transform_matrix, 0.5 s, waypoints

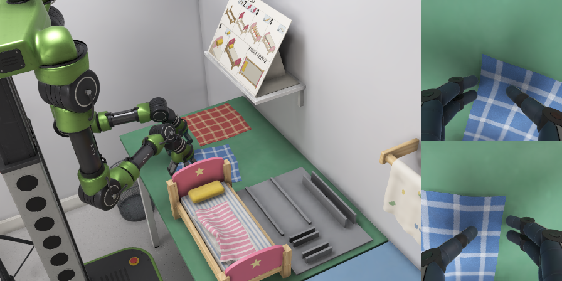R 409 -20 33, -8 1 -100, -100 5 8, 39, tips 0 -29 145, 12 28 147, -12 28 147. L 447 139 32, -8 0 -100, 100 -1 -8, 39, tips 0 29 146, 12 -27 146, -12 -27 146. Base. Camera 28 -1399 1292, 27 74 -61, 91 -40 -8
right matrix: -0.049 -0.996 -0.079 0.409 -0.999 0.048 0.005 -0.020 -0.002 0.079 -0.997 0.033; gripper: 0.039; thumb: 0.000 -0.029 0.145; index: 0.012 0.028 0.147; middle: -0.012 0.028 0.147
left matrix: 0.010 0.997 -0.080 0.447 1.000 -0.010 0.005 0.139 0.004 -0.080 -0.997 0.032; gripper: 0.039; thumb: 0.000 0.029 0.146; index: 0.012 -0.027 0.146; middle: -0.012 -0.027 0.146
base: 0.000 0.000 0.000

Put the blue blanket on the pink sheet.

right matrix: -0.158 -0.986 -0.045 0.464 -0.987 0.158 0.003 -0.037 0.004 0.045 -0.999 0.037; thumb: 0.000 -0.028 0.146
left matrix: 0.063 0.997 -0.045 0.502 0.998 -0.063 0.005 0.129 0.002 -0.046 -0.999 0.037; thumb: 0.000 0.028 0.145
